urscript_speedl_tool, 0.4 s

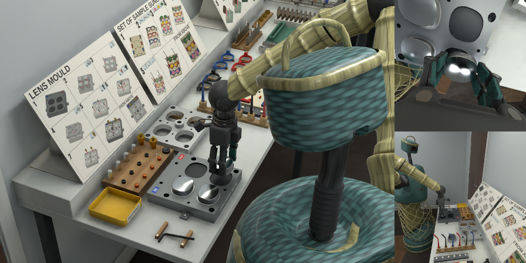R 70 1028 1257, 1 100 1, 42 -1 91, 65. Base. Camera 1115, 0 59 81, 100 1 0

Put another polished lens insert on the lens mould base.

speedl(in_tool([0.001, -0.023, 0.048, 0.00, 0.00, 0.00]), a=5)
rq_move(130)
set_base([0.000, 0.000, 0.000])
